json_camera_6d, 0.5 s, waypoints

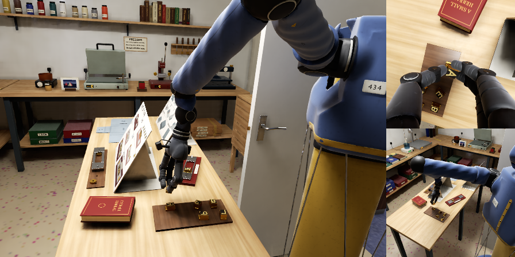R -88 203 934, -24 96 15, -43 -24 87, 14, tips 0 -20 176, 15 10 175, -15 23 179. Base. Camera 624, 6 -94 -35
{"arm": {"position": [-0.088, 0.203, 0.934], "rotation": [-0.871, -0.147, -0.469, -0.428, -0.242, 0.871], "gripper": 0.014, "thumb": [0.000, -0.020, 0.176], "index": [0.015, 0.010, 0.175], "middle": [-0.015, 0.023, 0.179]}, "base": [0.000, 0.000, 0.000]}

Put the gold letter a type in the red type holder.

{"arm": {"position": [-0.067, 0.169, 1.011], "rotation": [-0.945, -0.320, 0.066, 0.058, 0.036, 0.998], "gripper": 0.000, "thumb": [0.000, -0.011, 0.172], "index": [0.015, 0.010, 0.175], "middle": [-0.015, 0.010, 0.175]}, "base": [0.000, 0.000, 0.000]}
